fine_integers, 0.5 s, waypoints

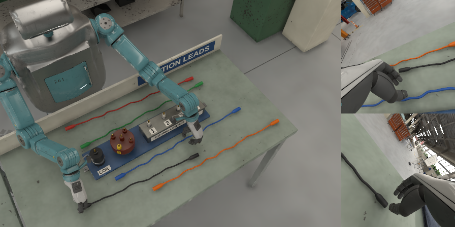R 635 -210 63, 4 -25 -97, 99 -11 6, 24, tips 15 27 124, 21 67 126, 4 66 125. L 633 333 78, -26 -21 -94, -89 -33 32, 25, tips 15 -27 125, 21 -67 125, 4 -67 125. Base. Camera 1166 -140 1390, -44 31 -84, 55 83 2
63462,-20950,6282,21868,19423,-2036,2423,1505,2735,12447,2104,6680,12554,417,6637,12539,63261,33332,7790,23197,-15840,-1385,2501,1509,-2677,12453,2103,-6669,12528,417,-6687,12527,0,0,0

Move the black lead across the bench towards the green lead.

63733,-19207,2456,21947,19312,-2072,2446,1516,2700,12455,2101,6615,12571,418,6658,12547,67859,33291,5918,23068,-21987,-1710,2455,1526,-2682,12457,2101,-6616,12570,419,-6647,12545,-15,0,2
